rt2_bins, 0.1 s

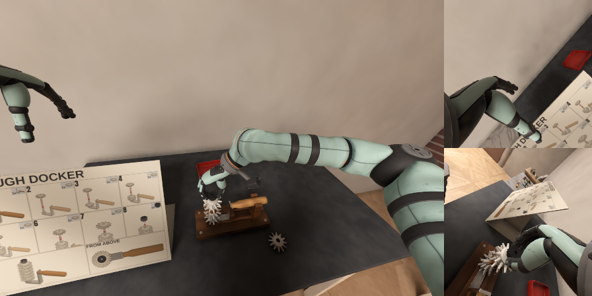R 467 -36 159, 0 -2 -100, 14 99 -2, 21, tips 14 23 104, 20 57 105, 5 56 105. L 489 275 397, 0 0 -100, -100 0 0, 81, tips 13 10 103, 18 -89 104, 3 -90 105. Base. Camera 184 -13 532, 81 -13 -58, -14 -99 3

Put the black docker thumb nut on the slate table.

0 128 128 128 128 128 170 236 128 128 128 128 128 128 128 128 128 128 128 128 128 128 128 0 128 128 128 128 128 128 128 128 128 128 128 128
